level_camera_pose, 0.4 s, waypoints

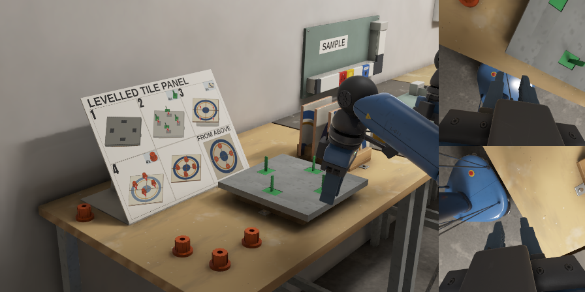R 513 471 1275, -21 97 -11, -46 0 89, 28. L 229 477 1018, -13 98 17, 45 -10 89, 28. Base. Camera 579, 0 34 94, 100 0 0
R628618569479597489454500589028 L557619505487598517545490589028 B500500500

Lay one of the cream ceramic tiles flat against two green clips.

R629618569 L565612525493598520574492567028
